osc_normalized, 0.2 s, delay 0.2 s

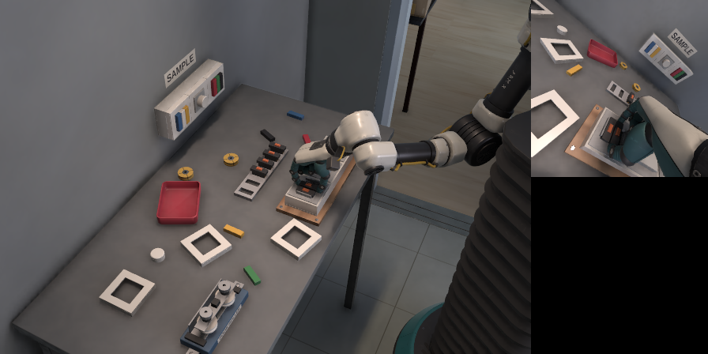R 484 -338 63, 0 0 -100, 60 -80 0, 25, tips 14 18 124, 14 73 125, 7 45 63, -10 43 56, -22 42 51. Base. Camera 1017 541 1042, -31 -66 -68, -90 43 0

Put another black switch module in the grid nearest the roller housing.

[0.000, 0.000, 0.000, 0.000, 0.000, 0.000, 0.40, 0.000, -0.055, 0.004, -0.005, 0.053, 0.005, 0.000, 0.000, 0.000, 0.000, 0.000, 0.000, 0.000, 0.000, 0.000, 0.000, 0.000, 0.000]
